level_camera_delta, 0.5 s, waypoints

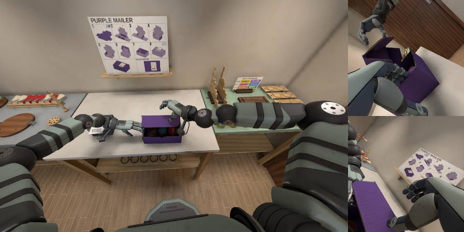R -39 403 372, -51 82 28, -52 -55 66, 53, tips 13 6 105, 18 72 105, 3 72 105, -11 72 103. L -212 559 364, 45 89 4, -89 45 -6, 69, tips 12 1 105, 18 -79 105, 3 -81 105, -10 -80 103. Base. Camera 626, 0 75 66, 100 0 0

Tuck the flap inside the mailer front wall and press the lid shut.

R499529504500500500499t500500500i500501500m500499500r500500500 L500508500499500501498t500500500i499500500m500503501r500500500 B500500500
